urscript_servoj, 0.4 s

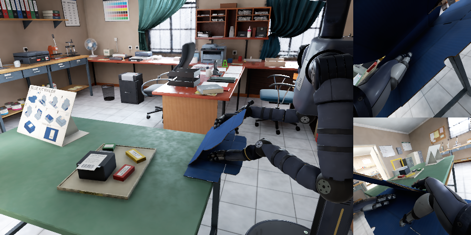R joints -11 12 10 97 94 -66 -29, 417 -144 892, -4 90 -44, 93 19 32, 96, tips 15 -12 123, 21 98 126, 4 106 125, -12 107 121, -28 105 102. L joints -10 27 -47 114 -30 -49 54, 370 75 784, 25 -6 -97, -94 22 -26, 29, tips 55 -104 74, 27 -143 97, 4 -153 103, -18 -145 97, -40 -123 85. Torso joints 780. Base. Camera 259 1043 1425, 33 -87 -37, -94 -35 -1
servoj([-0.1891, 0.2123, 0.1695, 1.6938, 1.6457, -1.1440, -0.5119]) # right
rq_move(0) # right
set_thumb([0.015, -0.012, 0.123]) # right
set_index([0.021, 0.098, 0.126]) # right
set_middle([0.004, 0.106, 0.125]) # right
set_ring([-0.012, 0.107, 0.121]) # right
set_little([-0.028, 0.105, 0.102]) # right
servoj([-0.1738, 0.4708, -0.8187, 1.9839, -0.5152, -0.8590, 0.9435]) # left
rq_move(177) # left
set_thumb([0.055, -0.104, 0.074]) # left
set_index([0.027, -0.143, 0.097]) # left
set_middle([0.004, -0.153, 0.103]) # left
set_ring([-0.018, -0.145, 0.097]) # left
set_little([-0.040, -0.123, 0.085]) # left
set_torso([0.780])
set_base([0.000, 0.000, 0.0000])

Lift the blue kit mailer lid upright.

servoj([-0.2260, 0.2121, 0.1676, 1.6882, 1.6253, -1.1407, -0.5944]) # right
set_index([0.021, 0.104, 0.124]) # right
set_middle([0.004, 0.106, 0.126]) # right
set_ring([-0.013, 0.106, 0.123]) # right
set_little([-0.029, 0.105, 0.102]) # right
servoj([-0.1460, 0.4721, -0.8266, 1.9728, -0.4412, -0.8956, 0.9114]) # left
rq_move(217) # left
set_middle([0.005, -0.140, 0.115]) # left
set_base([0.000, 0.000, -0.0001])
